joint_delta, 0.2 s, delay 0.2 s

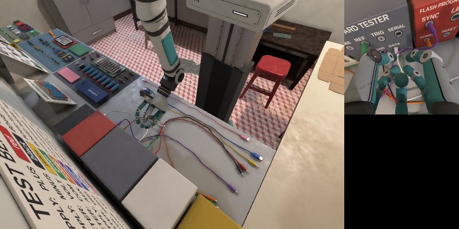R joints 1 78 118 -6 -73 157, 546 21 82, 83 9 -55, -48 -41 -78, 25, tips 0 -29 147, 26 -9 146, 7 10 146, 12 -17 93, -11 -4 147. Torso joints 940. Base. Camera 717 393 669, -40 -44 -80, -72 70 -3

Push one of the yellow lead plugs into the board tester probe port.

R410466556741522522501t500500500i500500500m500500500r500500500l500500500 B500500500
